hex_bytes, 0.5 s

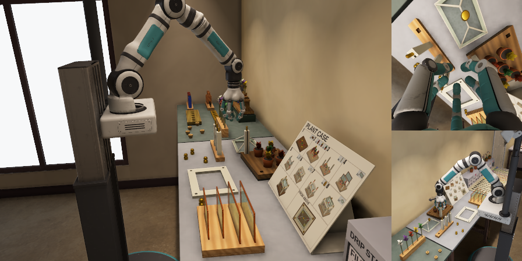R 170 404 1428, -1 100 0, 12 1 -99, 38, tips 0 -27 146, 25 -8 146, 16 22 146, -16 22 147, -25 -8 147. Base. Camera 1430, -1 31 95, 100 5 0

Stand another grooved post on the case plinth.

4F64218827E082B8D5C2E800800800800800800800800800800800800800800800800800800
